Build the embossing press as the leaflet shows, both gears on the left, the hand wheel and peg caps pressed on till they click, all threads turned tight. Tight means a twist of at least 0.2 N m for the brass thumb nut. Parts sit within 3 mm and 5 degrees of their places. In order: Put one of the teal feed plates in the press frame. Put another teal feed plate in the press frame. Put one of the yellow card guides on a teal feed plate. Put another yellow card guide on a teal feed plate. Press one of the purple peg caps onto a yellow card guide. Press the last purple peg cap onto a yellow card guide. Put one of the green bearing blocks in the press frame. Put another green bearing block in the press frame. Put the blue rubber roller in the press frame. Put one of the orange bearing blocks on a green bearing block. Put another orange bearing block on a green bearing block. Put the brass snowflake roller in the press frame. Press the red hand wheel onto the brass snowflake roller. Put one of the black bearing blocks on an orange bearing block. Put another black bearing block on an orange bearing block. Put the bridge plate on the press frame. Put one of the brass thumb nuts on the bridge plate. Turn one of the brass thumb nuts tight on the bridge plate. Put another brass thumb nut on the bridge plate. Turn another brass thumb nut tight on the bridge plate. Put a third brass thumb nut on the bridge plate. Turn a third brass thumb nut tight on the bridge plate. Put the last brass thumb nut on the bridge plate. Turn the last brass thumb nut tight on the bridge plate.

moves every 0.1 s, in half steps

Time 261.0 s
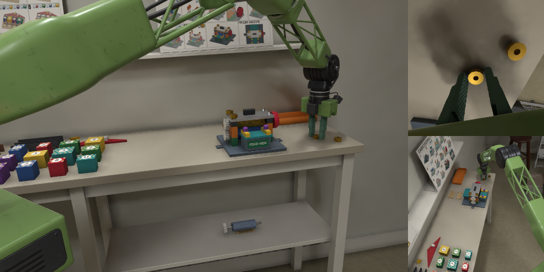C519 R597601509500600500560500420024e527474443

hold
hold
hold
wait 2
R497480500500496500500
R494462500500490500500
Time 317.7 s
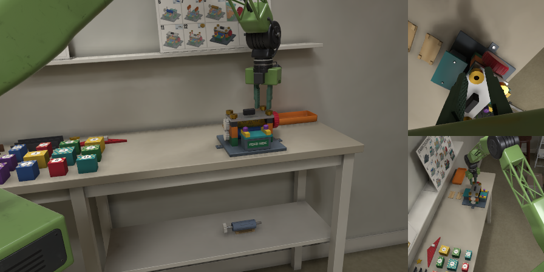C519 R550574514500600500589500455031e496436444

R500500500500422500500
R500502500500422500500
R502500499500420500500
R500500500500420500500
R500500500500420500500
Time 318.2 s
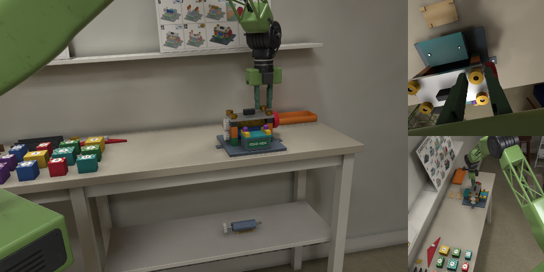C519 R550574514500600500596500528031e497436444

R500498500500420500500
R500500500500420500500
R500500500500420500500
R500500500500420500500
R500500500500420500500
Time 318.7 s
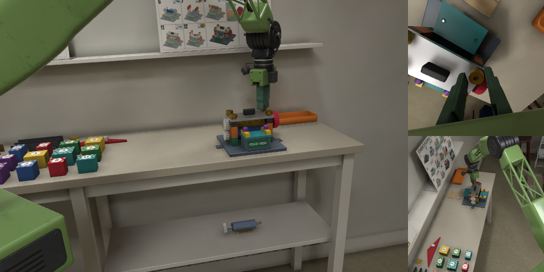C519 R550574514500600500551500586031e497436444

R500500500500422500500
R500500500500422500500
R500500500500420500500
R500500500500420500469
R500500500500442500500
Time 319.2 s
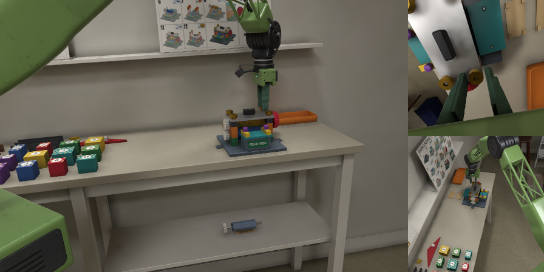C519 R550574514500600500478500598029e496436444

R500500500500474500500
hold
hold
hold
R500500500500534500500
